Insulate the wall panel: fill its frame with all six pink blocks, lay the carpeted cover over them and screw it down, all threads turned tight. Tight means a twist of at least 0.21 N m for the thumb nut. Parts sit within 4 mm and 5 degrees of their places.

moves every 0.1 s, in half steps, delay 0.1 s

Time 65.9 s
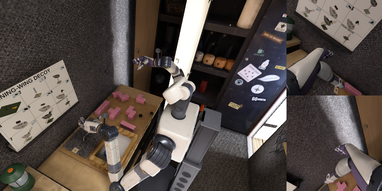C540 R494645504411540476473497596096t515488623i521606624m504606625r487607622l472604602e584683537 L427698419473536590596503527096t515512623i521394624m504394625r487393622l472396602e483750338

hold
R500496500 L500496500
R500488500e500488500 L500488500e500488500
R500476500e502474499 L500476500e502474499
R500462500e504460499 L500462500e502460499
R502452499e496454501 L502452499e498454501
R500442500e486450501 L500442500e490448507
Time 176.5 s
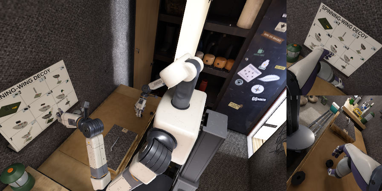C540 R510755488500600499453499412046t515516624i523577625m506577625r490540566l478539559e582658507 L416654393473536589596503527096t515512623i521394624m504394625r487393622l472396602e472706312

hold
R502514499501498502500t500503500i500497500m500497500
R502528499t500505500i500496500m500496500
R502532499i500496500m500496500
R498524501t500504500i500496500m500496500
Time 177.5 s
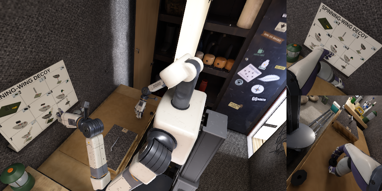C540 R510761488500600500454500411029t515525624i523568625m506568625r490540566l478539559e580661506 L416654393473536590596503527096t515512623i521394624m504394625r487393622l472396602e471706312

Rt500499500i500499500m500501500
Rt500505499m500499500
Rt501510497i500498499m500496498r500500497l501500498
Rt501514497i499495499m500494498
R500490500t501512497m500494498r500500497l501500497
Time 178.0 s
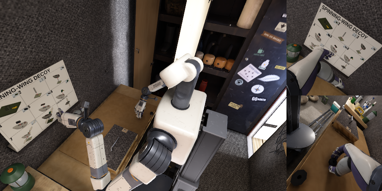C540 R510761488500600500454500411026t515527624i524567625m506567625r490540565l479539559e580661506 L416654393473536590596503527096t515512623i521394624m504394625r487393622l472396602e471706312

R500472500502500499500i499494499m500493498r500500497
R494444492505494504500t500511497r500500497l501500498
R487416477511484511500r500500497l500500498
R476410453514476515500r500500497l500500498
R464420430514470515500
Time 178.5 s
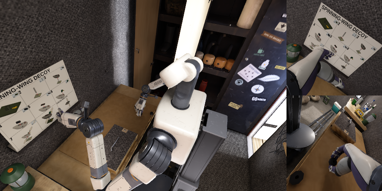C540 R508752487497600503458502409024t516527624i523566625m506567625r490540560l479539555e583656507 L416654393473536589596503527096t515512623i521394624m504394625r487393622l472396602e471706312

R450446412509466511500r500501498l500501498
R441468404505464509500e450530503
R438482399500464503500
R438484399496464495500r499501499l500501499
R436486398494466489500
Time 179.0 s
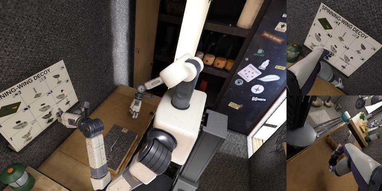C540 R497739467486599508483505402024t516527624i523566625m506567625r491541558l479540552e576658508 L416654393473536589596503528096t515512623i521394624m504394625r487393622l472396602e471706312

R435488396493468485500
R441494407494474482500r500501499l500501499
R451502424495480481500e394536470
R466508446497488487500
R478512464
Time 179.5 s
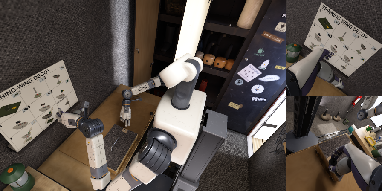C540 R483737444497600501508501400024t516527624i523566625m506567625r490542556l478542551e549671503 L416654393473536589596503528096t515512623i521394624m504394625r487393622l472396602e471706312

R488512481499498498500
hold
hold
hold
hold
R502504499
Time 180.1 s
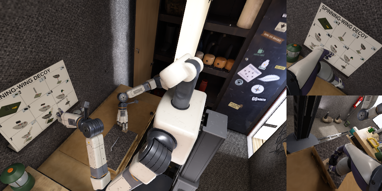C540 R480739439500600500511500401024t516527624i523566625m506567625r490542556l478542551e543674500 L416654393473536590596503527096t515512623i521394624m504394625r487393622l472396602e471706312

R503508500
R503512500
R500512500
R500512500
R500510500
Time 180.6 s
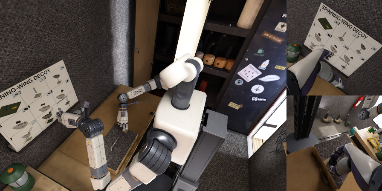C540 R480741439500600500511500401024t516527624i523566625m506567625r490542556l478542551e543675500 L416654393473536589596503527096t515512623i521394624m504394625r487393622l472396602e471706312

R500510500
R500510500
R500512500
R500510500
R500510500
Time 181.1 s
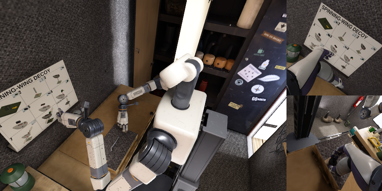C540 R480744439500600500511500401024t516527624i523566625m506567625r490542556l478542551e543676499 L416654393473536589596503527096t515512623i521394624m504394625r487393622l472396602e471706312

R500510500
R500512500
R500510500
R500508500
R500500500
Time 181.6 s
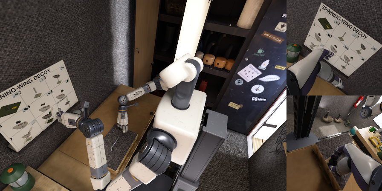C540 R480746439500600500511500401024t515527624i523566625m506566625r490542556l478542551e543677498 L416654393473536590596503527096t515512623i521394624m504394625r487393622l472396602e471706312

hold
hold
hold
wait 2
R501500502500538500500
R501500502500578500500
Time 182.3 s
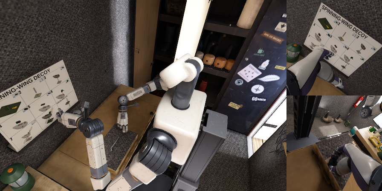C540 R480746439500600500511500401024t515527624i523566625m506566625r490542556l478542551e543677498 L416654393473536590596503527096t515512623i521394624m504394625r487393622l472396602e471706312

R501500502501604502500
R503500500501604502500e576500510
R502500499500606500500e582528492
R500500500498600501500e585558470
R501500502498566501500
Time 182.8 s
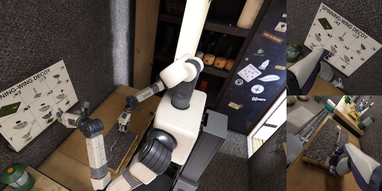C540 R480746439501600501440501420024t514527624i523566625m506567625r490542556l478542551e559678501 L416654393473536590596503527096t515512623i521394624m504394625r487393622l472396602e471706312

R501500502500532500500
Rt503510498i499494498r500501499
hold
hold
R504500502501500502500t501505499i500497499m500496499
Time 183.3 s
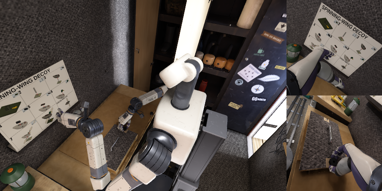C540 R480746439501600500419500441024t515527624i524566625m506567625r490543556l478542551e567684497 L416654393473536590596503527096t515512623i521394624m504394625r487393622l472396602e471706312

R506498505t499500500i500500501m500501500
R510498507t499498500i500502500m500502500
R510500510t499495500i499503500m500503500
R505502516i499502499m500502499
R497502525t500497500m500500499
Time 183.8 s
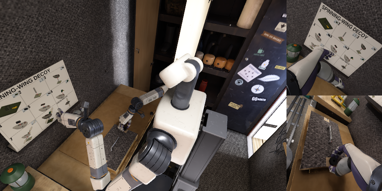C540 R481746440500600500419500441031t514526624i524571626m506573626r490543556l478542551e568683498 L416654393473536590596503527096t515512623i521394624m504394625r487393622l472396602e471706312

R493502533
R494500535i499495499
R501502534i499491499m500499500
R512502531i499489499
R523502523i499488498
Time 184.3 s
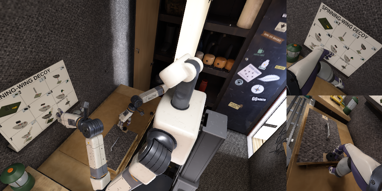C540 R480746445500600500419500441038t514523624i524579626m506573625r490543556l478542551e569680500 L416654393473536590596503528096t515512623i521394624m504394625r487393622l472396602e471706312

R531500511i499488498
R533500497
R532500486i501494499
R527500479i501499500
R522502476i501502501
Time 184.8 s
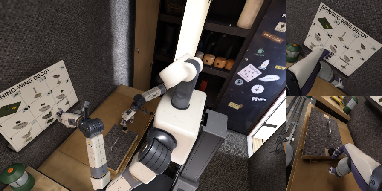C540 R486746448500600500419500441031t514523624i522564623m506572625r490543556l478542551e574676501 L416654393473536590596503527096t515512623i521394624m504394625r487393622l472396602e471706312

R519502473i501505502
R520504467i501506502
R518506461i501507502m502505502
R513506457m502509503
R501506462i500502500m502514504
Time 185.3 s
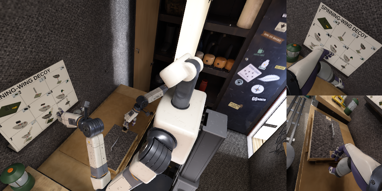C540 R490745444499600501419499442028t514523624i524569626m505563622r490543556l478542551e576677501 L416654393473536589596503527096t515512623i521394624m504394625r487393622l472396602e471706312

R487508467m502516505
R477508480m502517505
R468506492m501516504
R468500502m500508501
R470498510m499504500
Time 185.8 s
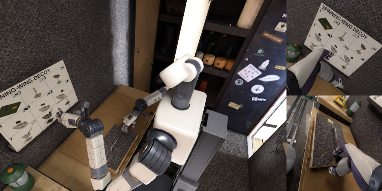C540 R488746437500600500419500441037t514523624i524571626m508578627r490543556l478542551e573682498 L416654393473536589596503528096t515512623i521394624m504394625r487393622l472396602e471706312

R475500517i500501500m499494499r500498504l500499501
R479500521t501499500m499491498l501498505
R483500523m499492498r500499503l500499503
R484500528m499493498r500500502
R488502530r500500502l500500502
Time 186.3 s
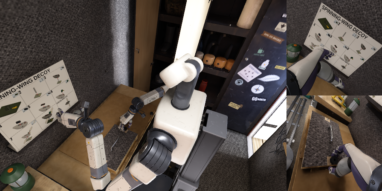C540 R482746440500600500420500441038t515522624i524574626m507576626r490541559l478540554e569682498 L416654393473536590596503528096t515512623i521394624m504394625r487393622l472396602e471706312

R493502533i499496499
R503502533i499494499m500501500r500500502
R512502531i499492498r500500502
R521500521i499490498l501499501
R531500511i499489498
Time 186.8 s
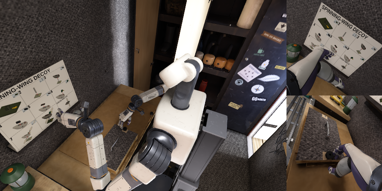C540 R480746447500600500419500441038t515522624i524578626m506572625r490541562l478540556e570679500 L416654393473536590596503527096t515512623i521394624m504394625r487393622l472396602e471706312

R533500497
R533502487i500494499
R530502477i501498500
R526502472i502502501
R521502471i502505502
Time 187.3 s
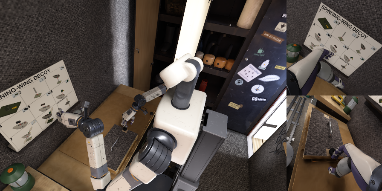C540 R486746448499600501419500441031t515522624i522564623m506572625r490541563l479539557e574677501 L416654393473536590596503527096t515512623i521394624m504394625r487393622l472396602e471706312

R522504466i502507502m501501501
R519506463i502507502m501505502
R514506459i501506501m502509503
R502506460i500503500m502513504
R489508466i499501500m502516505
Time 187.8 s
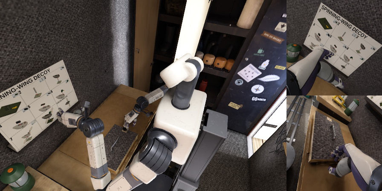C540 R490745442499600501419499442030t515522624i525572626m505562622r490541563l479539557e576678500 L416653393473536589596503527096t515512623i521394624m504394625r487393622l472396602e471706312

R477508477m502517505
R470506490m501518505
R468504502m500512503
R471500512m499506501
R477500515m499496499r500499501l500500501
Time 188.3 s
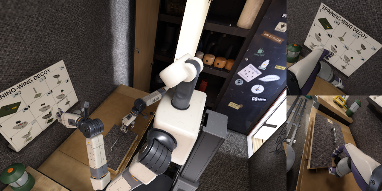C540 R486746437500600500419500441040t515522624i524573626m508581627r490541563l479539557e572683498 L416654393473536589596503528096t515512623i521394624m504394625r487393622l472396602e471706312

R480500520m499491498r500500502
R483500523m499492498r500500502l500500502
R484502525m499494499
R488502530i499498499m500495498
R493502533i499496499m500498499
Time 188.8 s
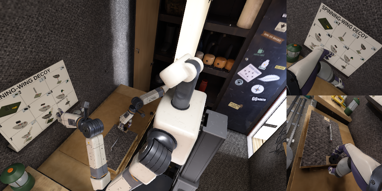C540 R481746441500600500420500441038t515521624i525576626m506574626r490541565l478539559e569682498 L416654393473536590596503528096t515512623i521394624m504394625r487393622l472396602e471706312

R503502533i499494499
R510500530i499492499
R510500523i499490499m500501501
R507502515i499489499
R502502506i499491499
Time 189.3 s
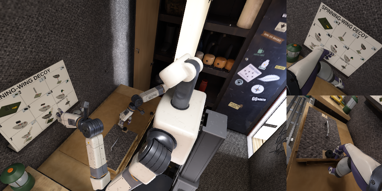C540 R480746448500600500419500441037t515521624i524575625m506572625r490541565l478539559e570679500 L416654393473536590596503527096t515512623i521394624m504394625r487393622l472396602e471706312

hold
hold
R505500496i501500500
R511500494i501502500
R516500495i501503500
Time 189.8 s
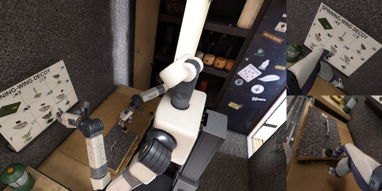C540 R481747449500600501419500441033t515521624i523567625m506573626r490541565l478539559e570679500 L416654393473536589596503527096t515512623i521394624m504394625r487393622l472396602e471706312

R524500495i501503500
R529500488i502502501
R531502481
R529502472i503504501
R526502468i504508501
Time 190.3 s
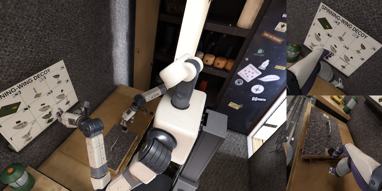C540 R486746448499600501419500442032t515522624i522565624m506573626r490541565l478539559e574677501 L416654393473536589596503527096t515512623i521394624m504394625r487393622l472396602e471706312

R522504466i504510502
R519504463i503511502m501502500
R517504459i502511501
R510504460m502510503
R496506462i498499499m502514504
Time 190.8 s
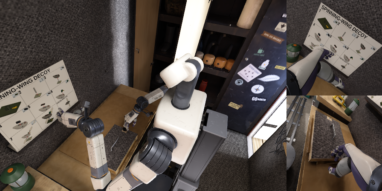C540 R490746442499600500419500441033t515522624i526576626m505562622r490541565l478539559e576678500 L416654393473536589596503527096t515512623i521394624m504394625r487393622l472396602e471706312

R487506470i498496500m502516505
R477506480i498496500m502518505
R470506490i499497500m501517504
R467504500m500510502
R470500510m499504501
